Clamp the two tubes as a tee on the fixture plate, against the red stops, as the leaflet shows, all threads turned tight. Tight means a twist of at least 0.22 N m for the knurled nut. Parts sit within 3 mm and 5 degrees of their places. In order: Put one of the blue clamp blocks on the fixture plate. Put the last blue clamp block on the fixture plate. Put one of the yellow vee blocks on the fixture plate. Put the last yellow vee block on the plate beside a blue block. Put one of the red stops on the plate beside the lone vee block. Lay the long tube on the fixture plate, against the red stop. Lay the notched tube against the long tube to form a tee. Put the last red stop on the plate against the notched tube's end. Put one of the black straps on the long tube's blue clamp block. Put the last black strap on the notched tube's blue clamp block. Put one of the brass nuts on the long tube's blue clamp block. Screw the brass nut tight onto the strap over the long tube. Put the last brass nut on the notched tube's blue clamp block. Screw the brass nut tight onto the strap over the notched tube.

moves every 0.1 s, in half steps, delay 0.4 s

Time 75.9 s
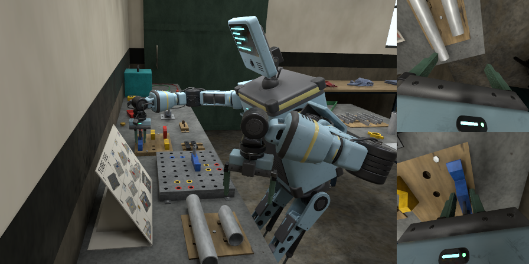C519 R430649643500600500401500486024e500592674 L539610438500600500595500468110e613575430

R500466500
R510446490500492500500
R528442471500476500500
R543448455500460500500
R550462448499450499500
R551474447499444499500e504486510
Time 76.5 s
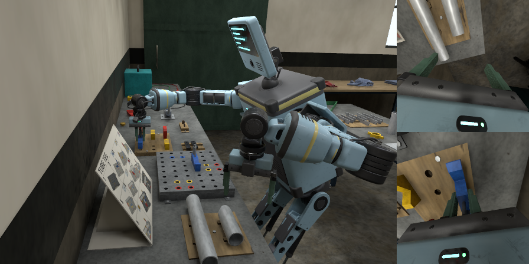C519 R430644642500600500401500484024e500590674 L539610438500600500595500468110e613575430

R553482445500442500500
R554484447500442500500
R555484445499442499500
R555488445500442497500
R555490442500442500500
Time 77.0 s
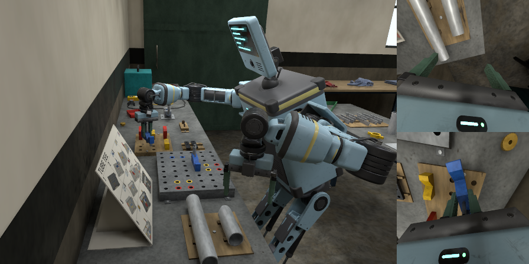C519 R443635629499600500419499442024e502586678 L539610438500600500595500468110e613575430

R555492442500442500500
R554494444500442500500
R554498444499442499500
R553500448499446499500
R551504449500450500500e490498479
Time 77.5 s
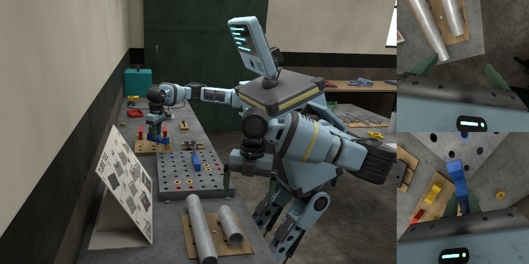C519 R457632613499600500461500408024e501586676 L539610438500600500595500468110e613575430

R547510454500460500500e490500476
R536518462500472500500e491506480
R521526478500486500500
R510524490
R503514497
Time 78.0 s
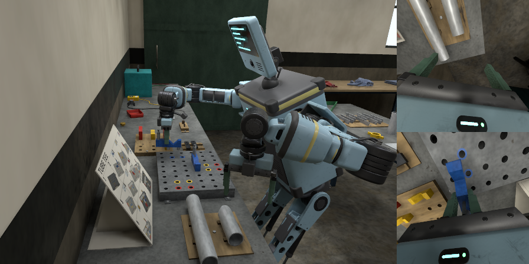C519 R471633599499600500508500400024e498587670 L539610438500600500595500468110e613575430

R500508500
R500502500
hold
hold
R500500500
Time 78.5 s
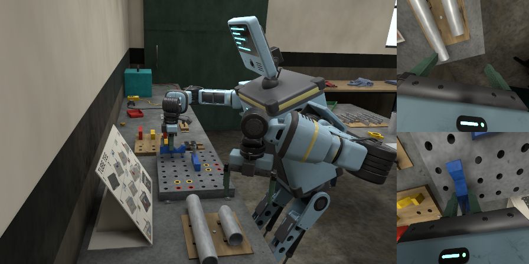C519 R474639596499600500514500401024e497589669 L539610438500600500595500468110e613575430

R500502500
R500504500500500497500
R500504500
R500506500
R501508501
R501508501
R500508500
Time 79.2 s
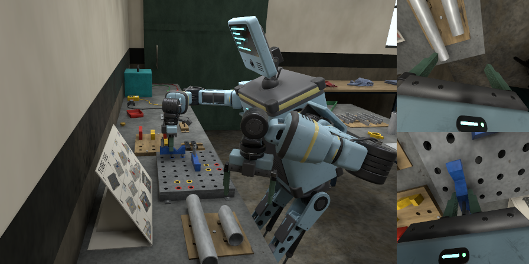C519 R474640596501600500514500401024e497590669 L539610438500600500595500468110e613575430

R500508500
R501508499
R500508500
R500508500
R500508500
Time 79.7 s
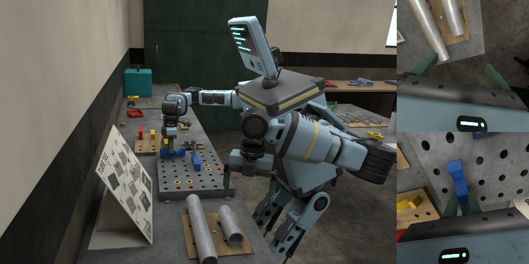C519 R474642596501600500514500401024e498591669 L539610438500600500595500468110e613575430

R500506500
R501508499
hold
R500498500
hold
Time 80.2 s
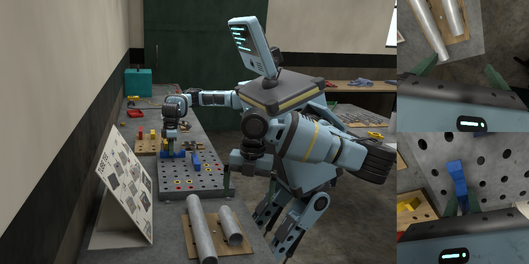C519 R474644596500600500514500401024e498592669 L539610438500600500595500468110e613575430

hold
R500498500500500500500
hold
hold
R501500499500500500518
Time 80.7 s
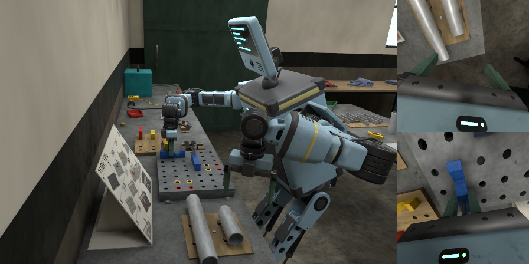C519 R474644596500600500514500401024e498592669 L539610438500600500595500468110e613575430

hold
hold
hold
R501490501
R500470503
R499444501
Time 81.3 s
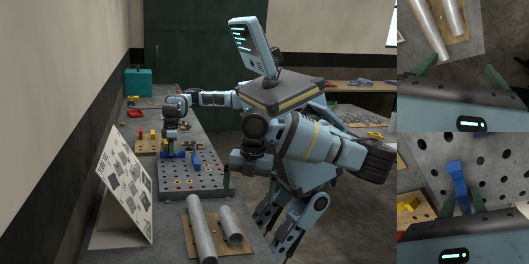C519 R474644596500600500514500401042e498592669 L539610438500600500595500468110e613575430

R499424499
R497410503
R493406513501502499500
R484422537501514499500
R472456570500532500500
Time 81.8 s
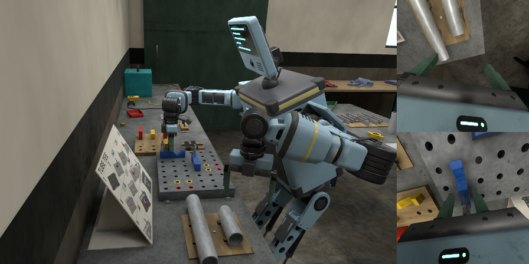C519 R474634596500600500514500401042e497587669 L539610438500600500595500468110e613575430

R461486593500548500500
R458502598500556500500e535496561
R460510597500558500500
R460514597501558501500
R460518597501558501500
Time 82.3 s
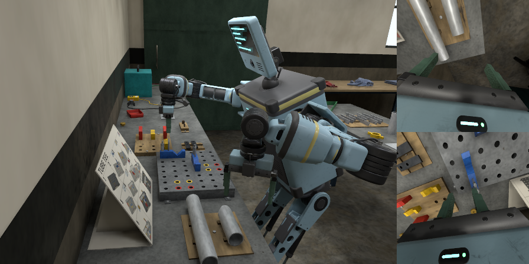C519 R470618607500600500498500400042e499581673 L539610438500600500595500468110e613575430

R460520597501558501500
R460522594500558500500
R461524593500558500500
R461528593503556500500
R461530593503556500500
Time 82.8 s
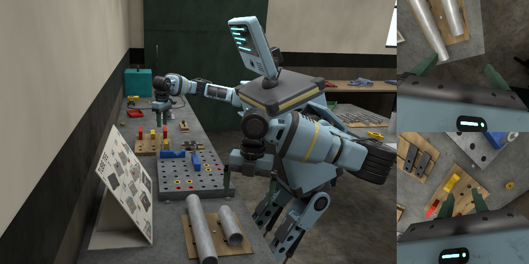C519 R458621636500600500442500418042e510582689 L539610438500600500595500468110e613575430

R461534590501558501500e514502514
R464536587500556500500
R468538580500548500500
R473542566501534501500
R480538547501520501500
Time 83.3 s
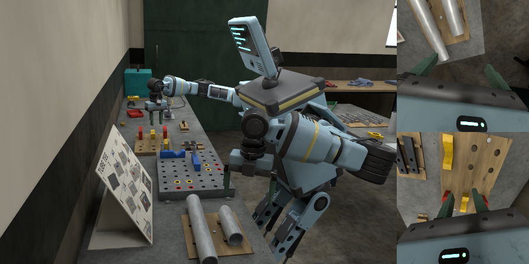C519 R448629661501600500408501460042e516584695 L539610438500600500595500468110e613575430

R489536526501508501500
R495528509
R497518503
R500508500500500500500
R500504500
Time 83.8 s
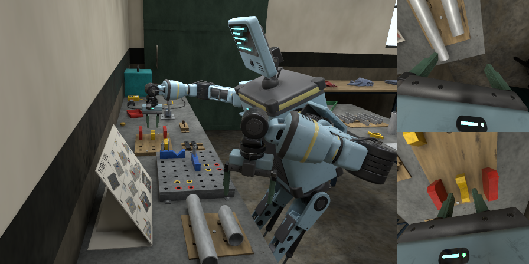C519 R442639677501600500401501487042e516587695 L539610438500600500595500468110e613575430

hold
hold
R501514499
R503528500499500501500
R504538501
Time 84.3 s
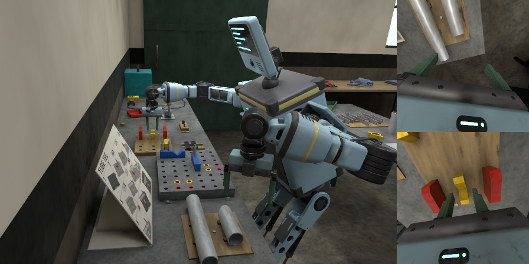C519 R442642677500600500401500487042e516588695 L539610438500600500595500468110e613575430

R504540501
R503536500500498500500
R500526500
R500514500
hold
hold
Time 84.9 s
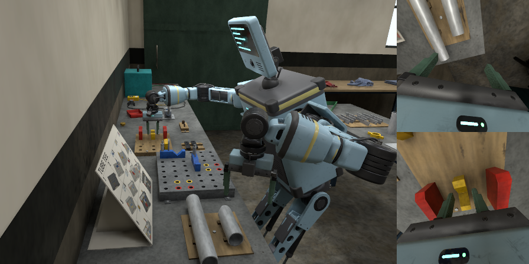C519 R442650677500600500401500487042e517591695 L539610438500600500595500468110e613575430

hold
R500498500500500500460
R500498500500500500460
R500500500500500500461
hold
hold
